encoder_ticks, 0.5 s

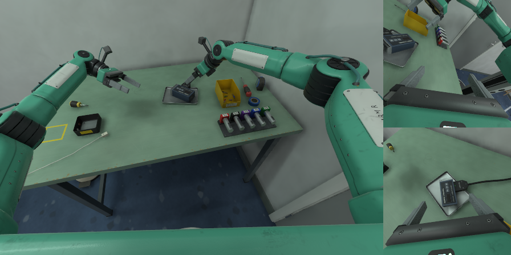R joints 91 18 -100 57 112 -43 -25, 838 -31 167, 37 54 -75, 83 -56 1, 108. L joints 71 34 -60 47 132 -99 -64, 711 241 195, -28 -87 -39, -90 10 43, 110. Torso joints 620. Camera 134 -1 606, 64 -2 -77, -2 -100 0
3078,2257,905,2702,3323,1562,1761,108,2852,2433,1362,2582,3554,917,1317,110,620

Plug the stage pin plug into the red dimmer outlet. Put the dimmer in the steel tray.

done
